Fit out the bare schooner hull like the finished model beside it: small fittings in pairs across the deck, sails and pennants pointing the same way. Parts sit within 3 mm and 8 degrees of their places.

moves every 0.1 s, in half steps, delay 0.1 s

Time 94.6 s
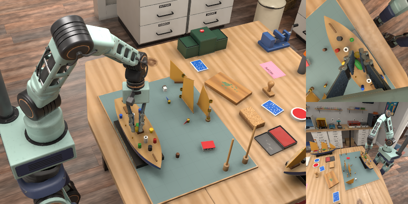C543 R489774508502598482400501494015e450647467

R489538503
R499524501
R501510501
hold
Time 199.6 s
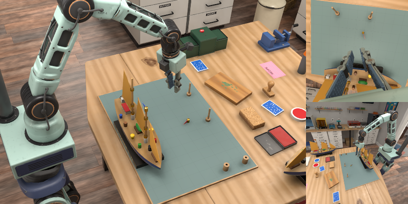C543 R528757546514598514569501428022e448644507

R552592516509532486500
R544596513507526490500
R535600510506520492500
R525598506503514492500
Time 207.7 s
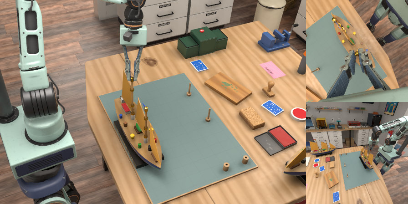C543 R486734536498594467400496495011e406645533

R500502500500500500510
R500502500500500500509
hold
hold
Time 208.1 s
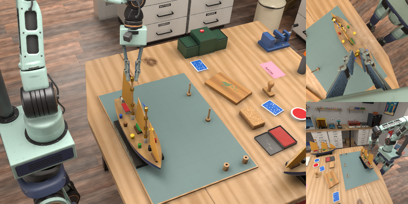C543 R486734536498594467400496495021e406645534

R500496500
R500482500
R500464500
R500438500
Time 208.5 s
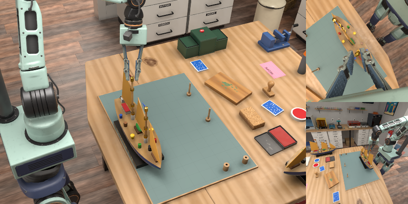C543 R486733537498594467400496495021e406645533

R500420500500500500540
R500424500500500500540
R503436500500500500540
R504460504499500501540
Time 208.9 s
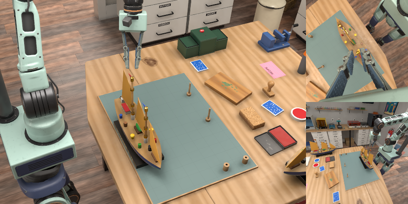C543 R486718537499595468400497495021e405642528

R506484506499500501540
R504504504499500501540
R501514501499500501540
R500512500500500500536
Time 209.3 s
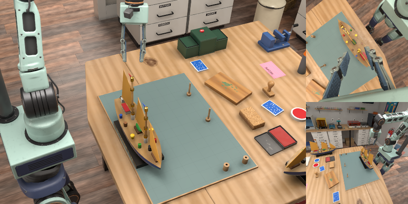C543 R486713538498594467400496495054e406642528

hold
hold
hold
hold
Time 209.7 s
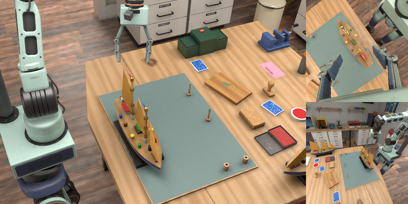C543 R486714537498594467400496495090e406643528

hold
hold
hold
hold
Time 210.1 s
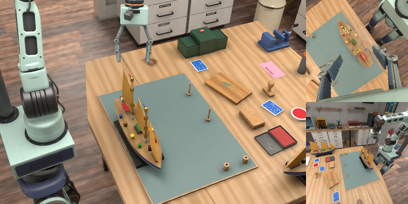C543 R486714537498594467400496495090e406643528

hold
hold
hold
hold
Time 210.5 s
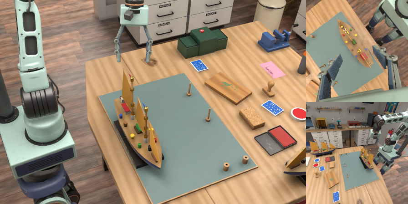C543 R486714538498594467400496495090e406643528

done
